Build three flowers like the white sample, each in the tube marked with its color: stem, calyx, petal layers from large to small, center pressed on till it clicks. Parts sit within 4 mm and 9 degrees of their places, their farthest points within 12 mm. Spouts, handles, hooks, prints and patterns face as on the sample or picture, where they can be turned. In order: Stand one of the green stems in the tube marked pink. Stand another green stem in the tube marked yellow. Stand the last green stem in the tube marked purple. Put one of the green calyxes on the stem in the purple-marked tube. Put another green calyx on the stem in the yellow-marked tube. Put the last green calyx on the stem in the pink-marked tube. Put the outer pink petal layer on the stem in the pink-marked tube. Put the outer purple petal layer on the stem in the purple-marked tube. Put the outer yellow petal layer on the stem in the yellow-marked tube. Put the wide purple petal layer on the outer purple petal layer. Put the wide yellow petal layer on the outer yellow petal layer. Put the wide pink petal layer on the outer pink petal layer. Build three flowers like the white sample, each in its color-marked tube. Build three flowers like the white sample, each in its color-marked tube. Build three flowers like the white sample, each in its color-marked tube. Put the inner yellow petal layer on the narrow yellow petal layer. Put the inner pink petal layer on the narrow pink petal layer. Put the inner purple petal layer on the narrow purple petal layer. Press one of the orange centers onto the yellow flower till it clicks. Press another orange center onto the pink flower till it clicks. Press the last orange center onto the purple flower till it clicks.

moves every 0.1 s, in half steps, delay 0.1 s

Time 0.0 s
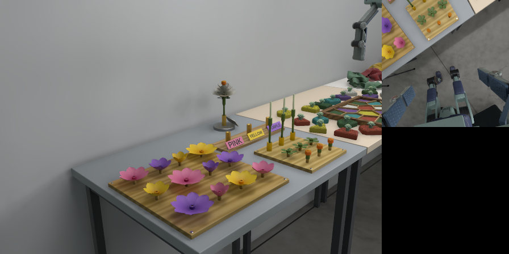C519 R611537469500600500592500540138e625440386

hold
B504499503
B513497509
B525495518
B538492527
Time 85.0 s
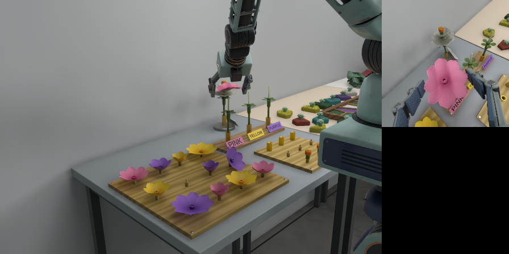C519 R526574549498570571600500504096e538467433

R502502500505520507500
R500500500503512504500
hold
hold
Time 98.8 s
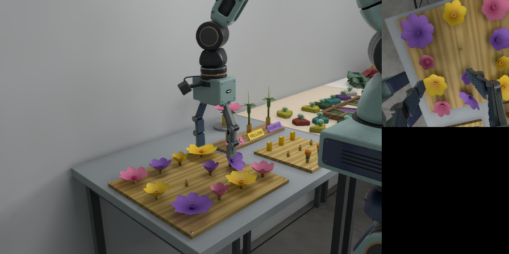C519 R510591468500600500433500574104e561451450

R468532440
R462536428
R461538425
R461538425
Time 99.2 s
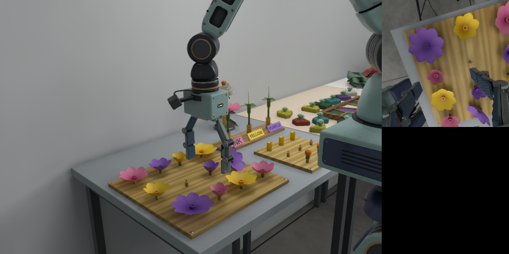C519 R503597455500600500433500574112e553455446

R462538427500498502500
R470530440
R480520460
R489510479
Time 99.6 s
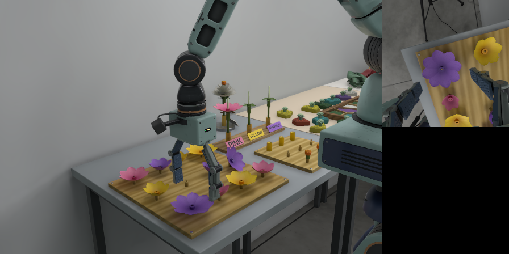C519 R495606438500600501433500574112e543462437

hold
hold
hold
R500508500
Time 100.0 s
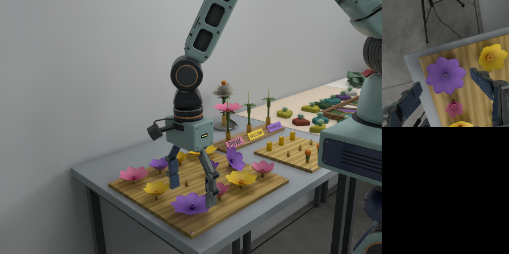C519 R494606437500600500433500574112e543463437

R500516500
R500522502500502500500
R500524502
R500520500
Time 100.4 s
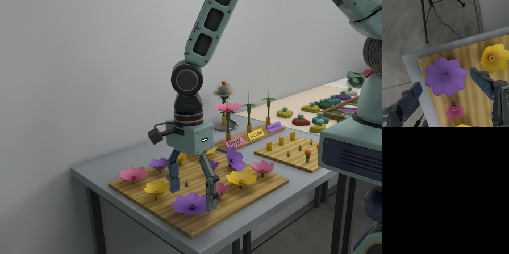C519 R494609437500600500433500574112e541465437

R500514500
hold
R500502500
hold
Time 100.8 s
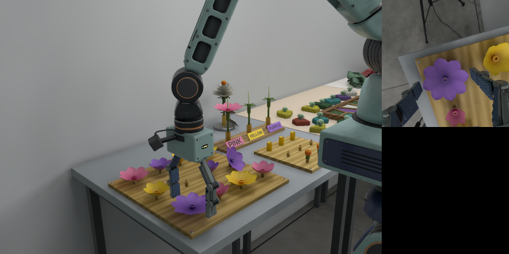C519 R494613437500600500433500575112e539467437

hold
R500498500500500500480
R500494500
R500492500
R500490500
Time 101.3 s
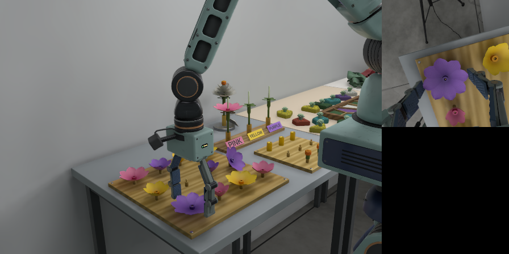C519 R494612437500600500433500575101e539466437

R500490500
R505494493
hold
hold
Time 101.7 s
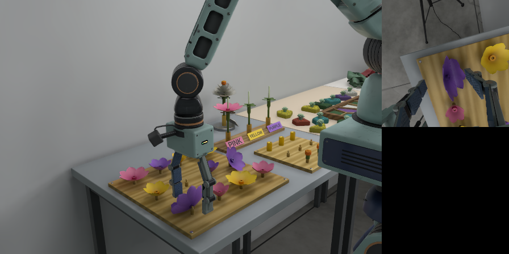C519 R494610436499600500433499575092e540465437

R500500502
hold
R500500500
hold
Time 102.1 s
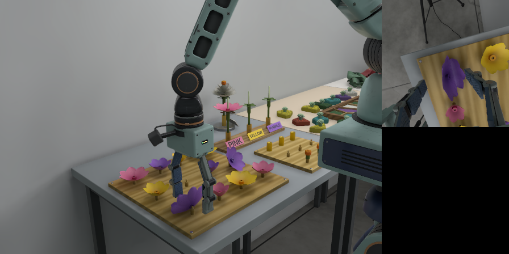C519 R494610437500600500433500575092e540465437

R498500500
R498500502
R498500502
R498500502
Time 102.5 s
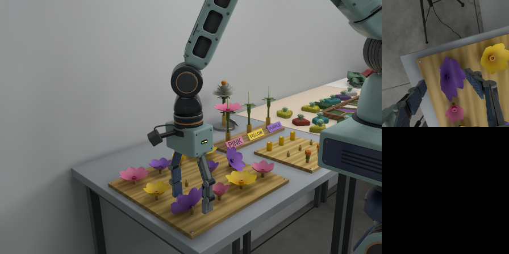C519 R494610437500600500433500575092e540465437

R498500502
R498500502
R498500502
hold
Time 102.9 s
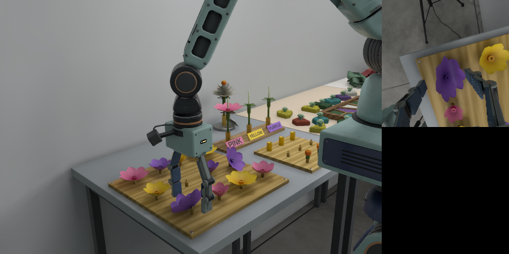C519 R493610437500600500433500575092e540465437

hold
R500500500500500500505
hold
hold
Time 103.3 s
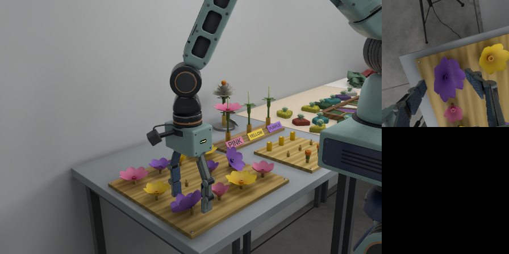C519 R493610437500600500433500575095e540465437

hold
hold
hold
R500498500
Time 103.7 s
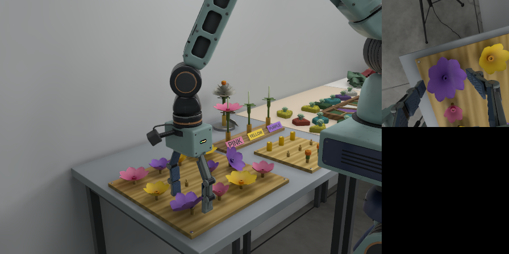C519 R493610437500600500433500575097e540465437

R500496500
R500494500
R500492500
R500492500
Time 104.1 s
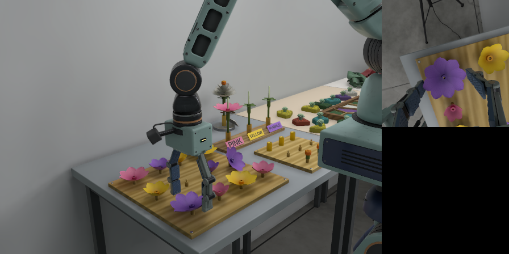C519 R493609437500600500433500575097e541464437

R500494500
hold
hold
hold
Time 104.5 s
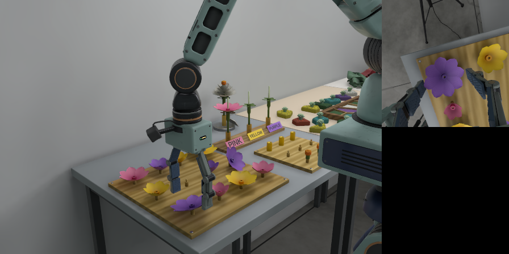C519 R493608437500600500433500575097e541464437

R502502498500500500513
R503506495
R505506495
hold
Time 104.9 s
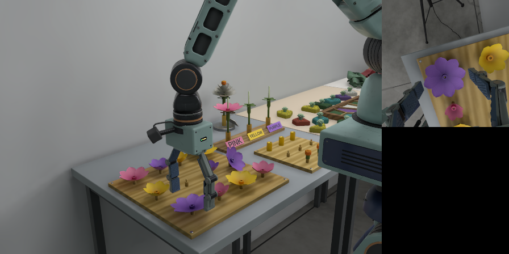C519 R494609437500600500433500575110e541464437

R502492498
R500482498
R500486500
hold
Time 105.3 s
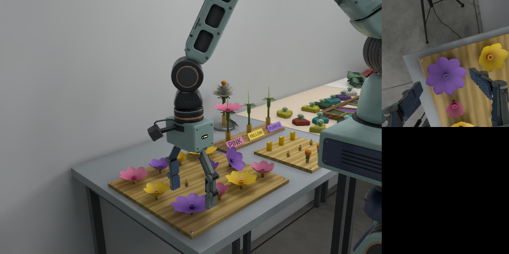C519 R494606436499600500433499575110e542463437

hold
hold
hold
hold
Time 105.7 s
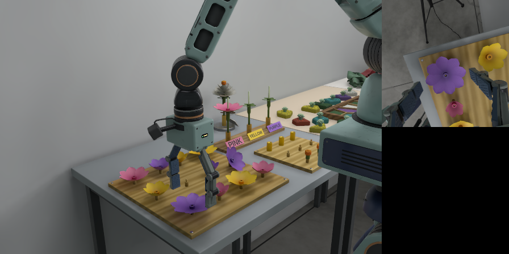C519 R494606437500600500433500575110e543463437

hold
hold
hold
hold
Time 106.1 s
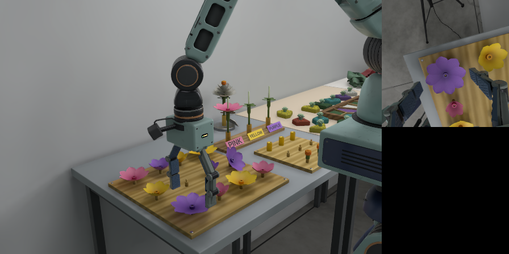C519 R494606437500600500433500575110e543463437

hold
hold
hold
hold
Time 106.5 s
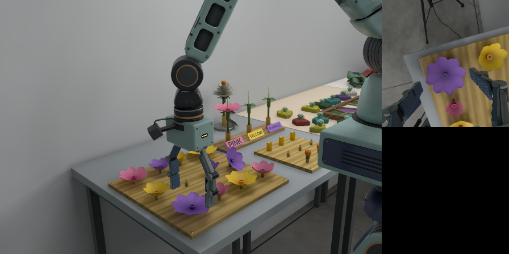C519 R494606437500600500433500575110e543463437

hold
hold
hold
hold
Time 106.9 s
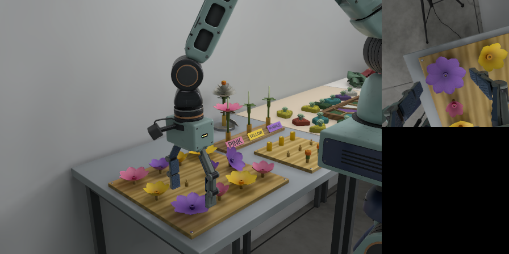C519 R494606437500600500433500575110e543463437

hold
hold
R500500500500486500460
R500500500500472500460
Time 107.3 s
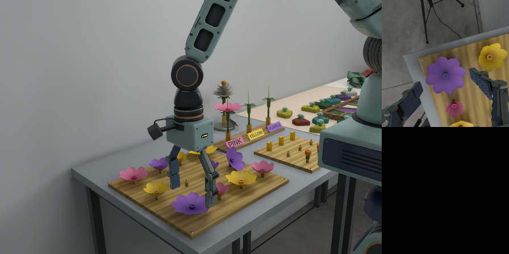C519 R494606437500600500430500572108e543463437

R500500500500466500460
R498500500500464500460
R500500500500464500460
R500498500500464500460
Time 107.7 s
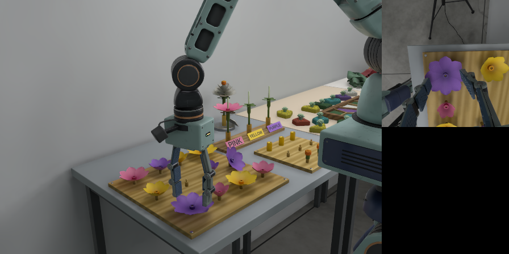C519 R494606437499600500414499551057e543463440

R500498498500464498465
R500500500500464498500
R500502500500462500500
R500500500500458500500
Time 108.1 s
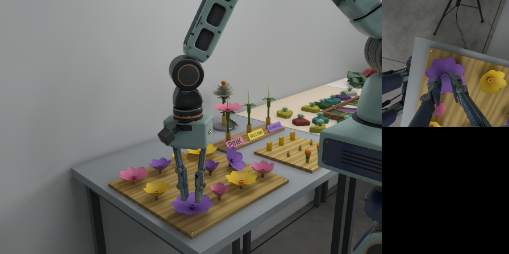C519 R494606437500600500403500524022e542463443

R500496500500468500500
R498492500500480500500
R500494500500490500500
R500498500
